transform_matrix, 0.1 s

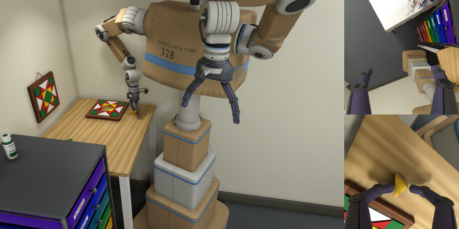R -68 -383 14, 0 0 -100, 55 84 0, 30, tips 0 -24 130, 0 23 131. L 409 257 480, 0 0 -100, 0 -100 0, 126, tips 0 75 146, 0 -74 147. Base. Camera 983 475 840, -74 -42 -53, -51 86 3
right matrix: -0.836 0.548 0.000 -0.068 0.548 0.836 0.001 -0.383 0.001 0.000 -1.000 0.014; gripper: 0.030; thumb: 0.000 -0.024 0.130; index: 0.000 0.023 0.131
left matrix: 1.000 0.000 -0.003 0.409 0.000 -1.000 0.001 0.257 -0.003 -0.001 -1.000 0.480; gripper: 0.126; thumb: 0.000 0.075 0.146; index: 0.000 -0.074 0.147
base: 0.000 0.000 0.000

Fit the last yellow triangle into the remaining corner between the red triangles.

right matrix: -0.836 0.548 0.000 -0.068 0.548 0.836 0.001 -0.383 0.000 0.000 -1.000 0.014; gripper: 0.018; thumb: 0.000 -0.017 0.130; index: 0.000 0.018 0.131
left matrix: 1.000 0.000 -0.004 0.409 0.000 -1.000 0.001 0.258 -0.004 -0.001 -1.000 0.480
